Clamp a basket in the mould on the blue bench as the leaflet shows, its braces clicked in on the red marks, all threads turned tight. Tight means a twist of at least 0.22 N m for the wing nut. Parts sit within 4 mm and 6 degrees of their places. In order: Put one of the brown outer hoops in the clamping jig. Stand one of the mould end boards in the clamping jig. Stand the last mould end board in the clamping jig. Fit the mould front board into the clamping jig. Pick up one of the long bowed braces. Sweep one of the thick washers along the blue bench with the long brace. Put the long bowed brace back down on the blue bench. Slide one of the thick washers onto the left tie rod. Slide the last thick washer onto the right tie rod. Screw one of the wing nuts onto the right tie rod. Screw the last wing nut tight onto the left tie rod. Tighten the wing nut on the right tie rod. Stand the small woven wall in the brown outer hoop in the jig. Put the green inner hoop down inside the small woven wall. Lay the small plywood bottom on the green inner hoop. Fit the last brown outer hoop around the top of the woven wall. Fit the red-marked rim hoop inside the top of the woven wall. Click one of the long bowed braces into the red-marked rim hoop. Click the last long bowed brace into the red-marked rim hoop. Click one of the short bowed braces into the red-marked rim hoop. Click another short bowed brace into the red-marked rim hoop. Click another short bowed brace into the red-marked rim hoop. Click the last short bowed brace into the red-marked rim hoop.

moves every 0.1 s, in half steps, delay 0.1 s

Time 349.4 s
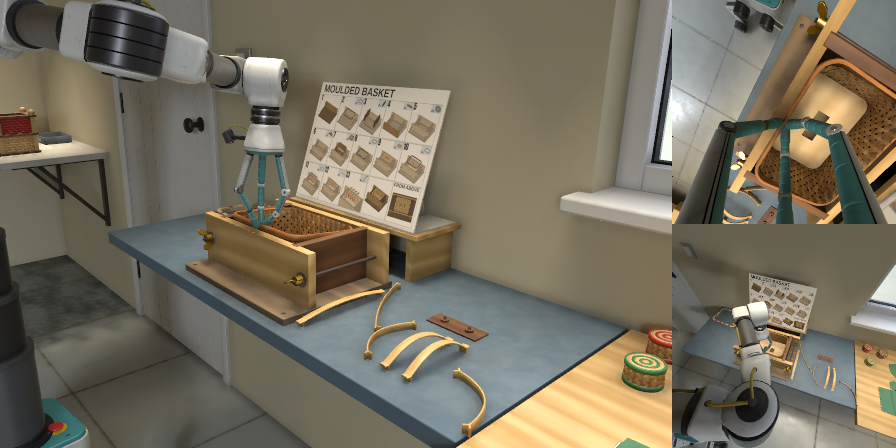C516 R460585542493599493574510566001t500492699i503505699m496505698e426495465

R494478500506500495500
R495470497511500488500
R495472497515500484500i479483488m522483488
R495480497514500485500
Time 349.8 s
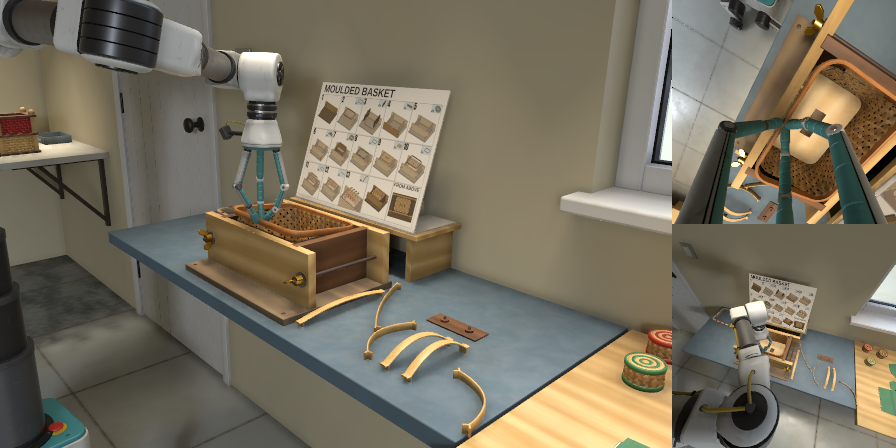C516 R460582542497600497575504566001t500492699i503505699m496505698e425493463

hold
hold
hold
hold
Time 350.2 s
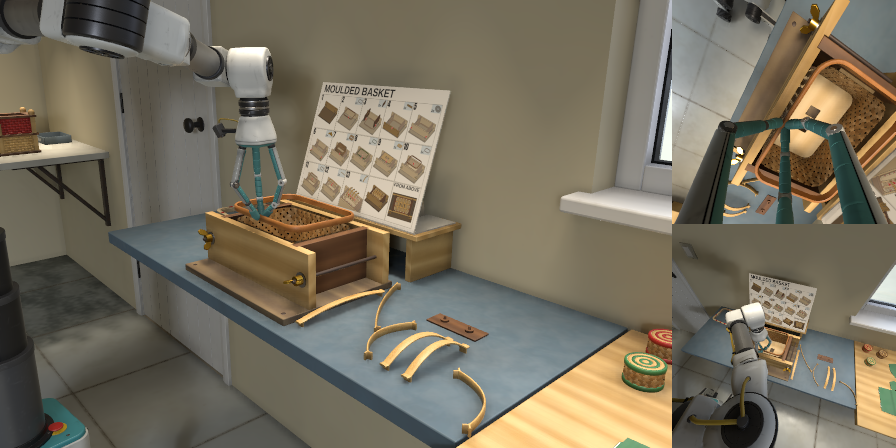C516 R460580542502600502575497566001t500492699i503505699m496505698e422487459

R496496501
R496500501497500500500
R497508503494500503500i479482488m521483488
R500514503493498504500
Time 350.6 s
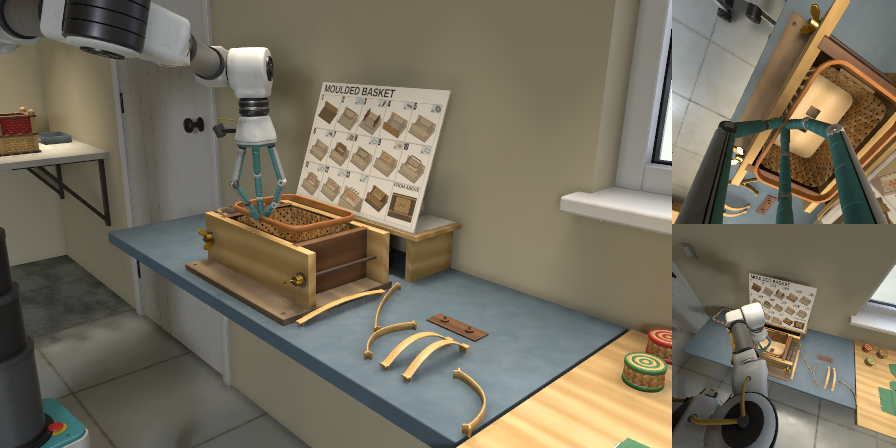C516 R460581542502600501575498566001t500492699i504505699m496505698e422487459

R500516503
R500512500497500503500
R499506496
R497500497
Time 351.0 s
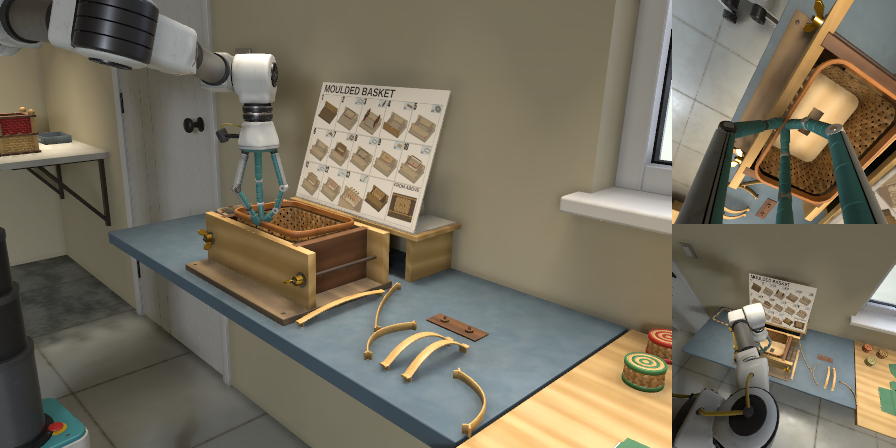C516 R461584542499600498575502567001t500492699i504505699m496505698e424491461

R493498504t501523491i480481488
R493498504
R496498498
hold
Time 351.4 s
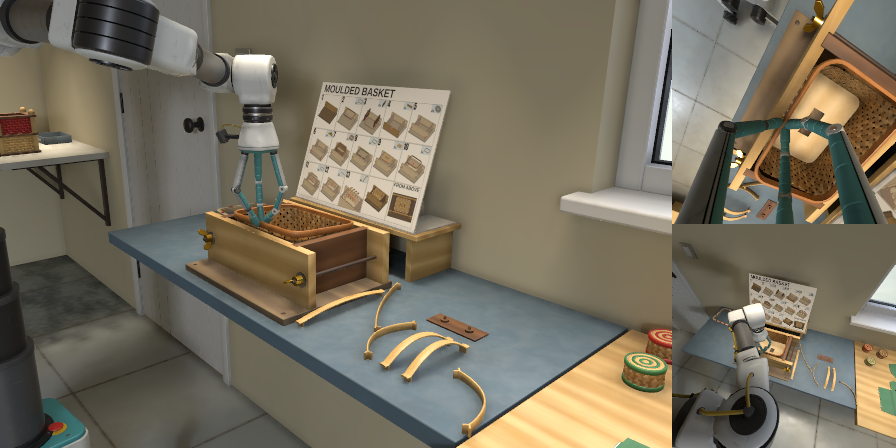C516 R460584542499600498575502566001t500492699i504505699m496505698e424491461

R494496500
Rt500522491i477484487m523484488
R496496498
hold
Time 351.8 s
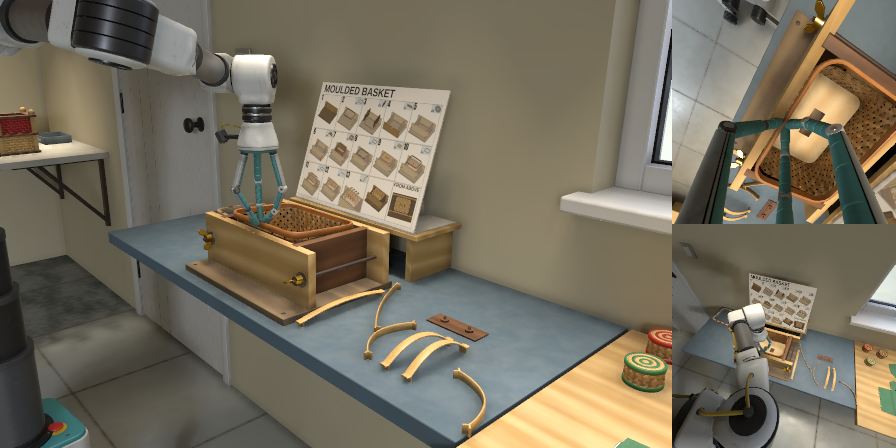C516 R460584542499600498575502566001t500492699i503505699m496505698e424491461

R496498498
hold
R497500503499500501500
R500500503
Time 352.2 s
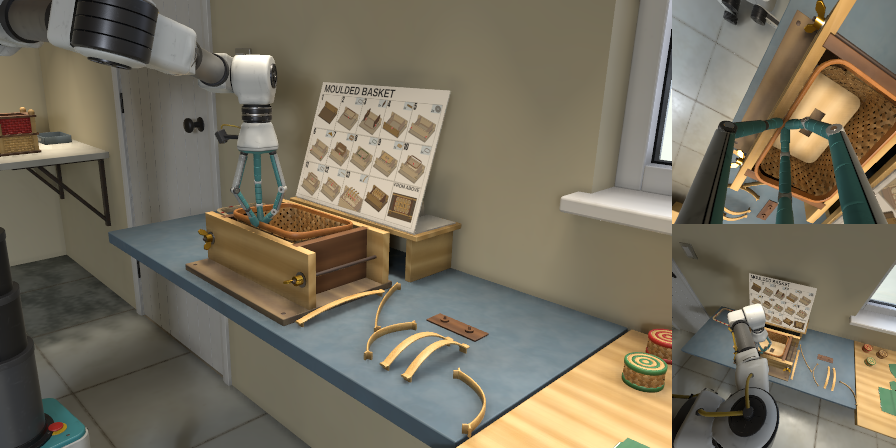C516 R460584542499600498575502566001t500492699i503505699m496505698e424491461

R501498501499500501500
hold
hold
hold
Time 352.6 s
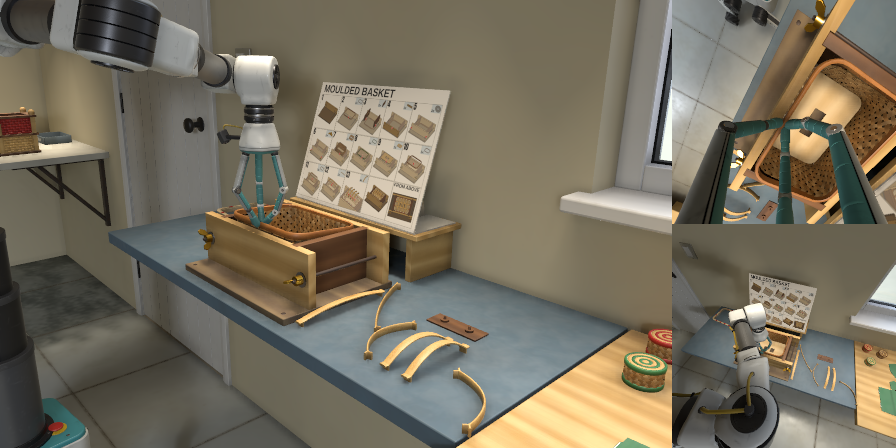C516 R460584542498600497575503566001t500492699i503505699m496505698e424492462

R496500501
R496504501
R494504500500500497500
R495504497
hold
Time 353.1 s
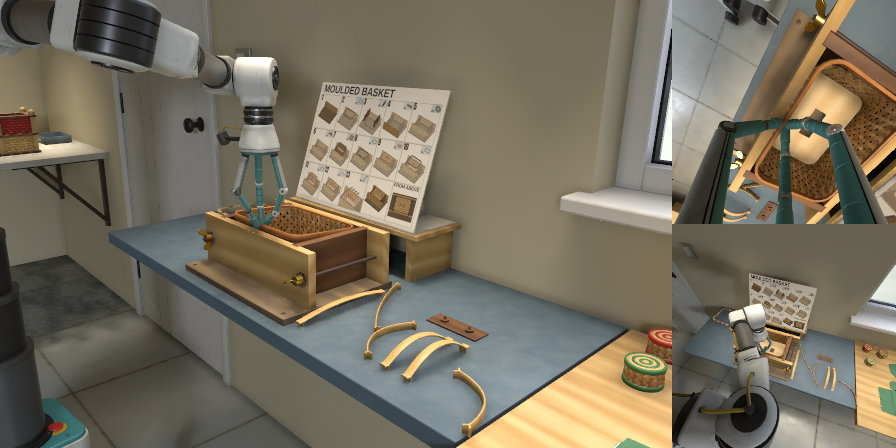C516 R460585542499600497575503566001t500492699i503505699m496505698e424492462

R497500500501500499500
hold
hold
hold
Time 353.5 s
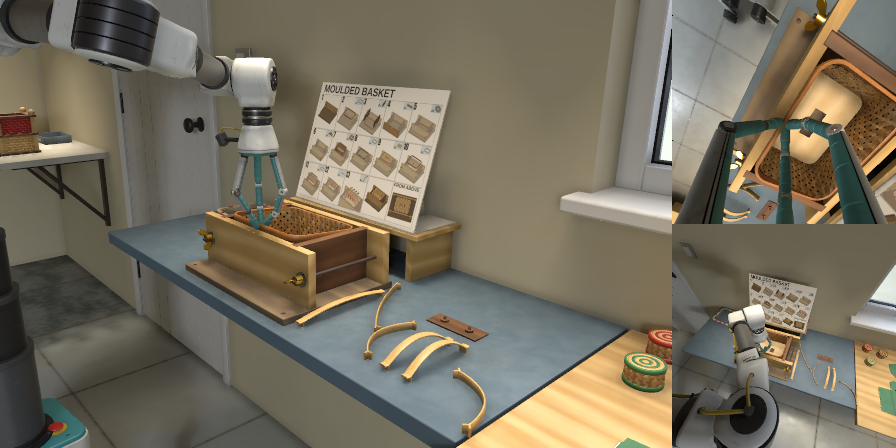C516 R460585542500600498575502566001t500492699i503505699m496505698e424491461

Rt500517494i483488491m518488491
Rt500506498i494496497m506496497
Rt500499500i501500500m499500500
Rt500499500i501500500m499500500
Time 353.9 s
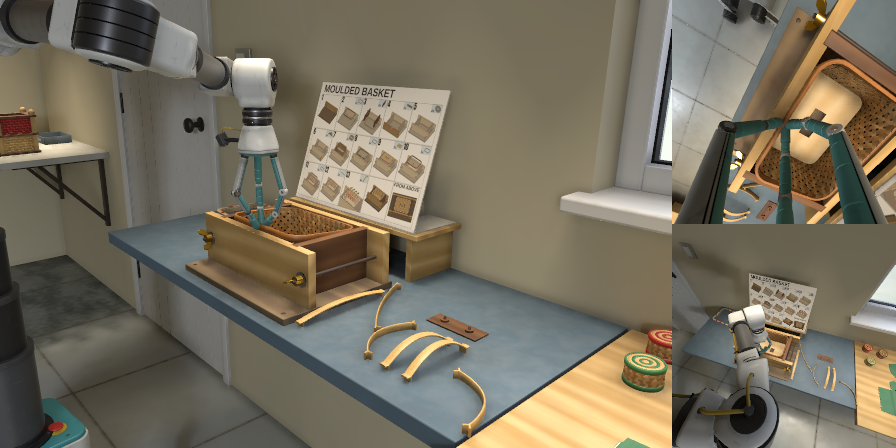C516 R460585542499600498575502566003t500491699i504506699m495506699e424492461

Rt500498500i501500500m499500500
Rt500498500i502501500m498500500
R497498500t500495500i506503500m495502500
Ri508502500m493502500
Rt500498500i506501500m495501500
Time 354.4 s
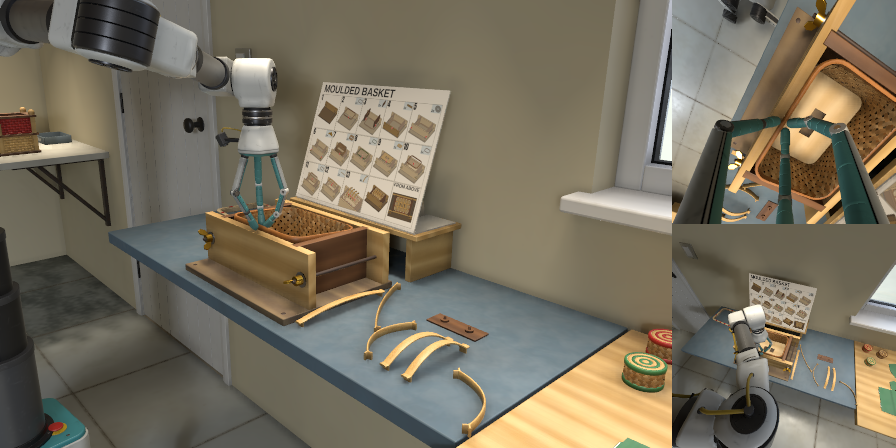C516 R460585542500600498575502566012t500486699i509508699m491507699e424491461

Ri503499500
hold
R497494500
R497488500
R499476501
